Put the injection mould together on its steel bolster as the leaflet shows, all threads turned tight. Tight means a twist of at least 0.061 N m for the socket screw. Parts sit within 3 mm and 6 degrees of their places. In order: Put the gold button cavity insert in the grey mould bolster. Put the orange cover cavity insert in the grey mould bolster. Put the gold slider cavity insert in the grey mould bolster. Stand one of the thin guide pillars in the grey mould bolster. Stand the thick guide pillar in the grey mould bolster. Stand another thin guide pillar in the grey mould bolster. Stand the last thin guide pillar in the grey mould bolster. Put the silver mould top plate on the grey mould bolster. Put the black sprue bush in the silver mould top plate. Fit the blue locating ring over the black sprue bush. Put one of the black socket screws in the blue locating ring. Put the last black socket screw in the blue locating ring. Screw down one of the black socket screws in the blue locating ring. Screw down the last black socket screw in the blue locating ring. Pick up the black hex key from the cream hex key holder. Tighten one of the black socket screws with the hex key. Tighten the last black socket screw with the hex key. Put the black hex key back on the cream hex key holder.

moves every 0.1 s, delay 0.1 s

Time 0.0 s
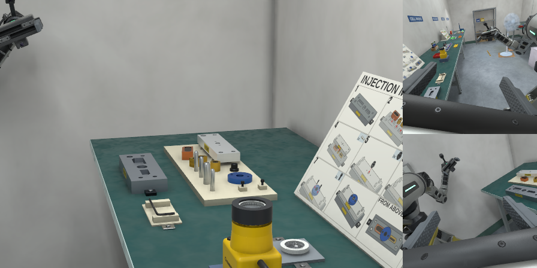C514 R386551537515507599597519484110e319588489 L383539661524507403409535480110e325591703

hold
B502500496
B506500486
B512500472
L501500499 B518499458
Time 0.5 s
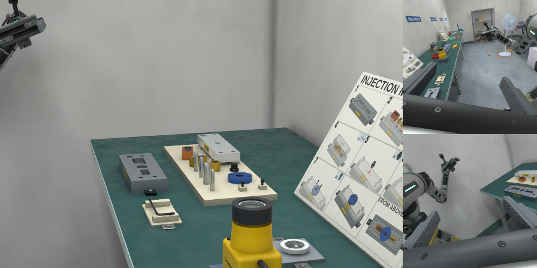C514 R386551535517507598596519482110e318588488 L386539659521507403408535483110e328591703

R500500499 B524499446
L501500499 B528498437
B530498430
B531498426
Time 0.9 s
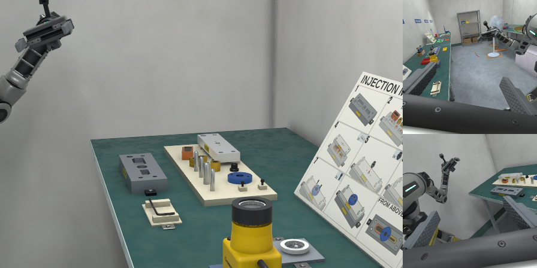C514 R384551521534507594592519465110e310588487 L406539643504507400406535498110e353591698

L500500499 B532498426
B531498428
B529498433
B526498440
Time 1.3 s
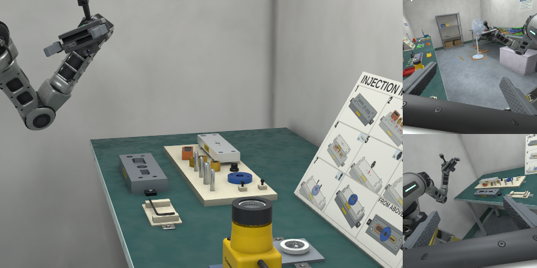C514 R379551504554507584582519446110e299588487 L427540618482507402408535519110e387591683

B521499451
L500500501 B516500463
B510500477
R500500501
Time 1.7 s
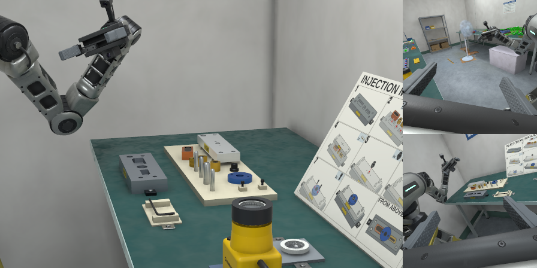C514 R374551494565507576574519435110e292588489 L437539601469507405412535531110e409591669

L499500501 B501500503
R500500501 B502500512
B504500521
L501500500 B506500529
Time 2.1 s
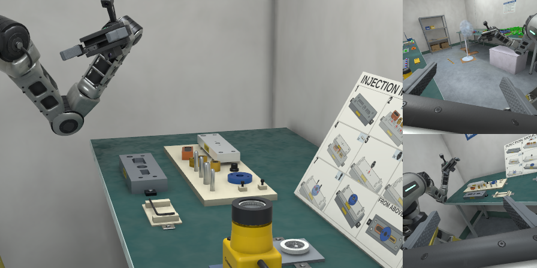C514 R376551494563507577575519437110e293589488 L437539602471507405411535530110e410591668

R501500500 L500500501 B508500537
L500500501 B510500545
R501500500 B511501552
B512501559
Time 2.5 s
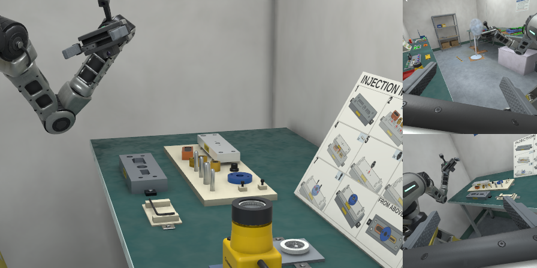C514 R390551497554507584582519446110e306589481 L438539611482507402408535519110e403591673

B513501565
B515501570
L500500500 B516501574
B516501577
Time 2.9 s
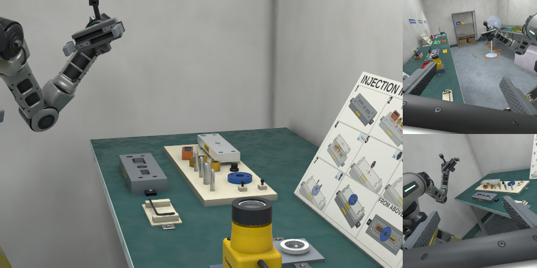C514 R412551505536507593591519464110e332589473 L436539626502507400406535500110e390591679

B516501580
B517501582
B517501583
L500500500 B517501582
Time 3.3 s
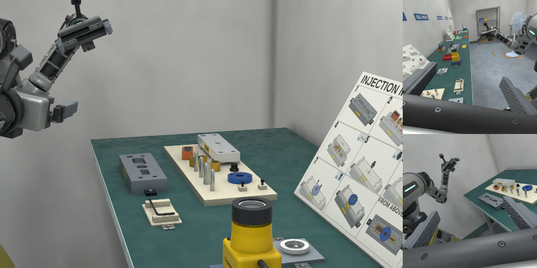C514 R436551520512507599597519487110e365588469 L429539644526507404409535478110e373591684

R500500501 B517502581
B516502579
B516501577
B515501573
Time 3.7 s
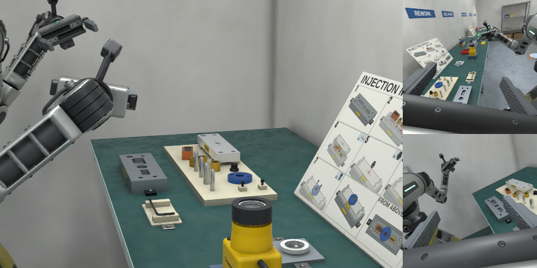C514 R455552541488507599598519511110e399588474 L419540659549507413417535456110e354591684

R500500499 B514501568
B513501562
B512500557
B510500550
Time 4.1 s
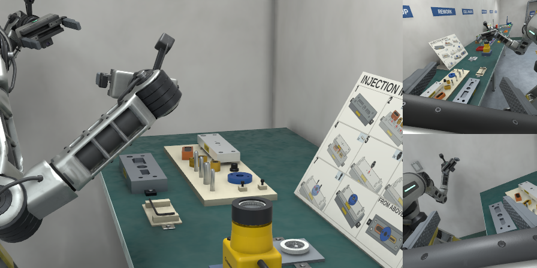C514 R467551560468507595594519530110e426589485 L408539669565507424428535441110e339591681

B508500543
L500500500 B507501535
R500500499 B506500527
L501500500 B504500518
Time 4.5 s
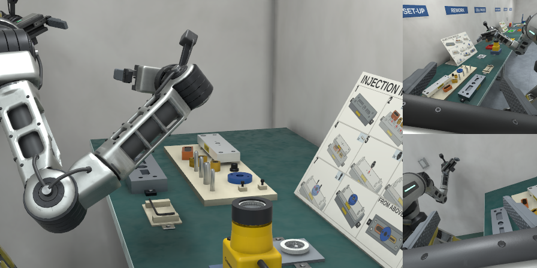C514 R472551573457507590589519541110e442589495 L400539674574507433435535432110e329591677

B502500510
hold
L500500500
R500500499
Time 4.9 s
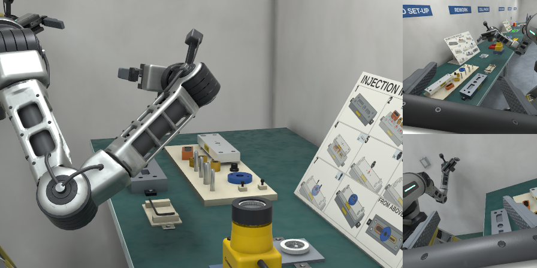C514 R473551576455507589588519543110e446589498 L398539675576507435437535431110e327591676

hold
hold
hold
R505503509499501500460
R511507519498501501460
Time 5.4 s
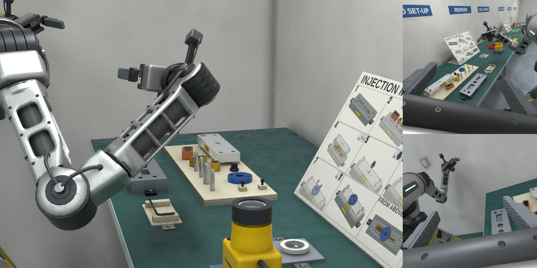C514 R473551576455507589588519543110e446589497 L399539675576507435437535431110e327591676

R519513529495503502460
R524519536492505502470
R526525540488507502500
R528529542484508501500
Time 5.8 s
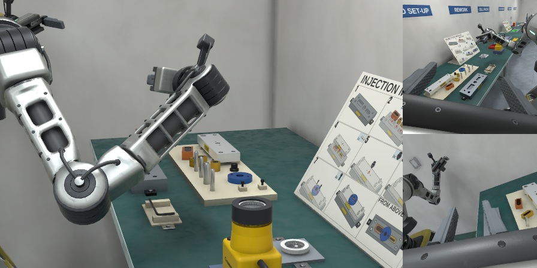C514 R480557587458512590589524538040e453587501 L399539675576507435437535431110e327591676

R528533541481509499500
R528535539480510496500
R527538537479509492500e524492526
R526541536478508489500
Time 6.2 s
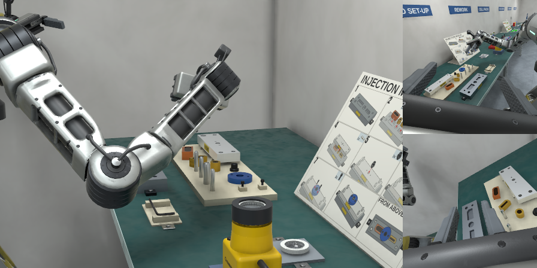C514 R491570605469536588593530520040e465582509 L399539675576507435437535431110e327591676

R525543534478507487500
R524544530479506485500
R520545524483504484500
R516543519487502485500
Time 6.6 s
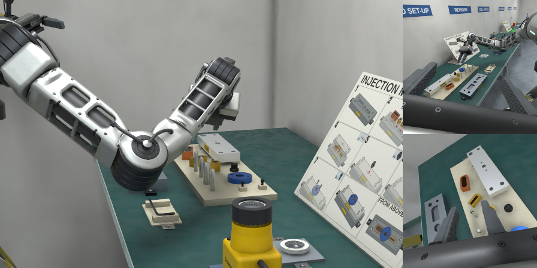C514 R502589620487566574599516504040e473579522 L399539675576507435437535431110e327591676

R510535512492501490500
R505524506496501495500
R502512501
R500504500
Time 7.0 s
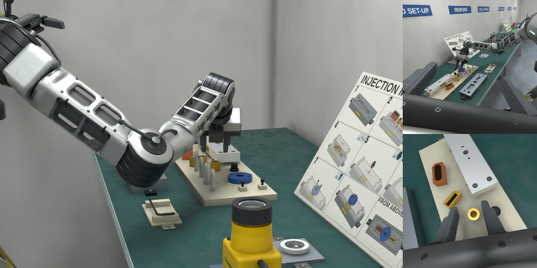C514 R507603625499576565600501501040e474581529 L399539675576507435437535431110e327591676

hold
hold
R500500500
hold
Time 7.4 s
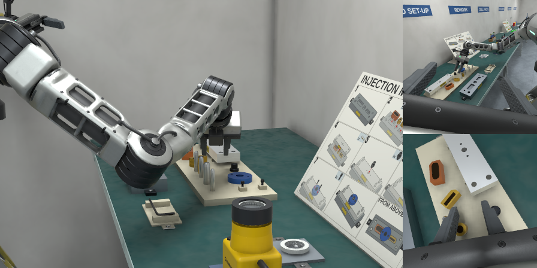C514 R507604625500576564600500500040e474581529 L399539675576507435437535431110e327591676

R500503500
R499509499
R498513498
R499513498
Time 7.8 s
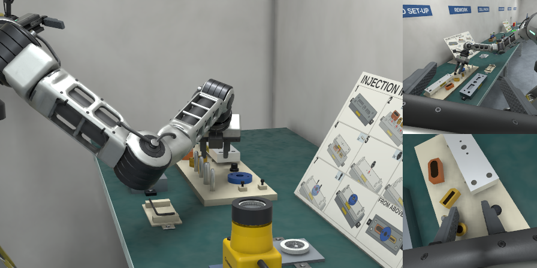C514 R507607625499576564600501500040e473581528 L399539675576507435437535431110e327591676

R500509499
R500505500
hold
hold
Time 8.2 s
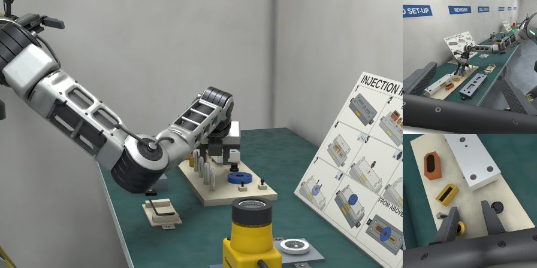C514 R506610625499576565600500500040e472583528 L399539675576507435437535431110e327591676

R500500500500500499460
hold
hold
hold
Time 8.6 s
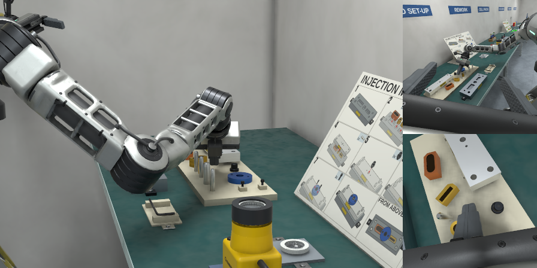C514 R506610625500576565600500500000e472583528 L399539675576507435437535431110e327591676

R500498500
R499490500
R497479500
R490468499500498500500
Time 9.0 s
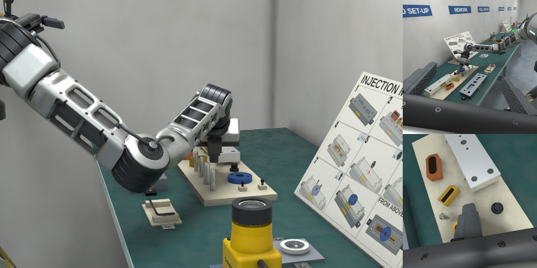C514 R506607625500576564600500500000e472582527 L399539675576507435437535431110e327591676

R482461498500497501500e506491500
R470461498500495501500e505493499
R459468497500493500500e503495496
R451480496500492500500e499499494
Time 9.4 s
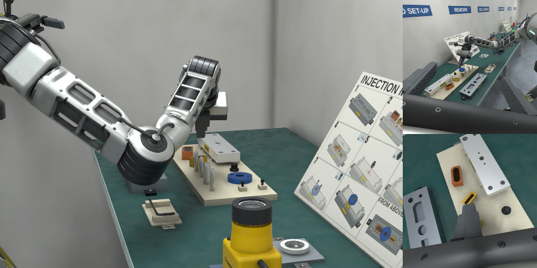C514 R496592624496576564600500506000e475579527 L399540675576507435437535431110e327591676

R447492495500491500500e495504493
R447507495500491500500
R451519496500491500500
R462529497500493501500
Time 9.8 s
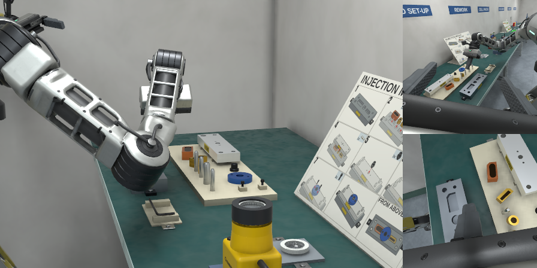C514 R474590622489577563598499518000e473580523 L399539675576507435437535431110e327591676

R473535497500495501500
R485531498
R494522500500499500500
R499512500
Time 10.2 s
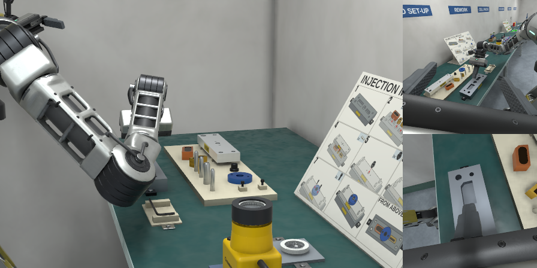C514 R464603621484576563597500524000e467586519 L399539675576507435437535431110e327591676

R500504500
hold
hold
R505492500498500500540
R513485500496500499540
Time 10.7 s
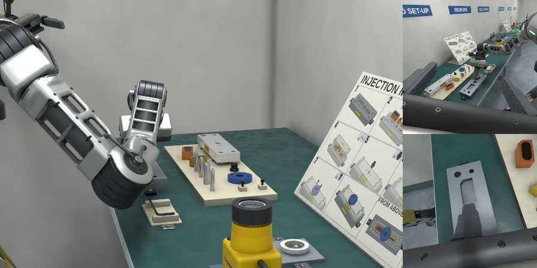C514 R464605621484577562597500524000e466587518 L399539675576507435437535431110e327591676

R527484499492500498540
R540487499488500497510
R549493498486500496500
R551500498485500496500
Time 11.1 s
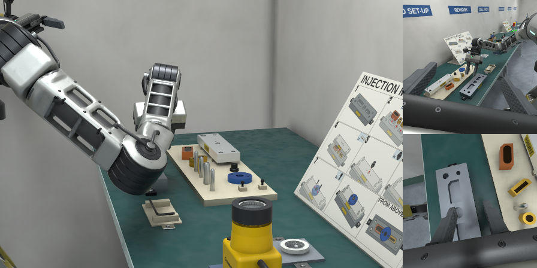C514 R475599620487583553597500524046e473581525 L399539675576507435437535431110e327591676

R549507498485500497500
R543511498487500497500
R529514498491500497500
R516514499495500498500
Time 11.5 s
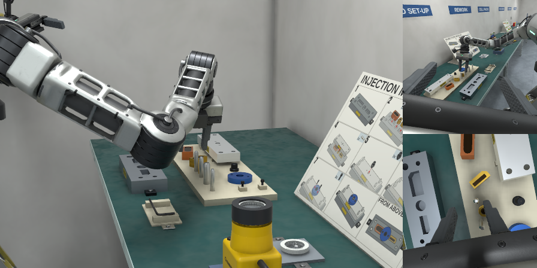C514 R495602620491593535597501525046e480573535 L399539675576507435437535431110e327591676

R507509500
R502504500499501499500
hold
R499500500500500500500
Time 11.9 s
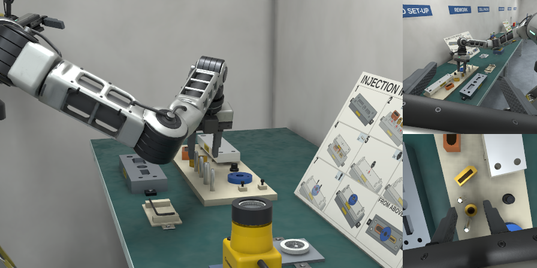C514 R500606619492595530597500524046e480572538 L399539675576507435437535431110e327591676

R500501500
R500506500
R500511500
R500513500
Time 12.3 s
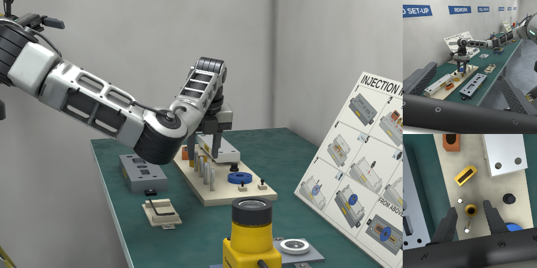C514 R500607619492595530597500524046e480573537 L399539675576507435437535431110e327591676

R500511500
R500507500
hold
R500501500
